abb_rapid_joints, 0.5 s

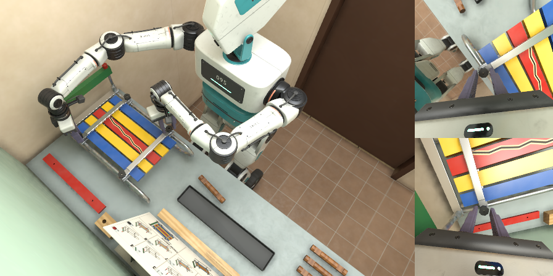R joints 98 35 -103 46 100 -88 -148, 613 -366 148, 0 0 -100, 36 93 0, 36. L joints 93 -7 -88 90 93 -92 165, 333 -118 148, 0 0 -100, 92 -38 0, 36. Torso joints 337. Base. Camera 711 422 1255, -36 -31 -88, -67 74 2
T_ROB_R: MoveAbsJ [97.6,34.8,-102.6,46.1,100.3,-88.2,-148.4], vmax, fine, tool0;
T_ROB_R: g_MoveTo 35.9;
T_ROB_L: MoveAbsJ [92.7,-7.2,-87.9,90.4,92.9,-91.6,165.1], vmax, fine, tool0;
T_ROB_L: g_MoveTo 36.0;
Set_torso [336.6];
Set_base [0.0,0.0,0.0];

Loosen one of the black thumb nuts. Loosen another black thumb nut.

T_ROB_R: MoveAbsJ [99.8,34.5,-107.5,46.4,104.1,-86.9,-131.2], vmax, fine, tool0;
T_ROB_L: MoveAbsJ [93.1,-7.3,-87.6,90.3,93.3,-91.9,147.8], vmax, fine, tool0;
Set_torso [332.9];
Set_base [0.0,0.1,0.0];
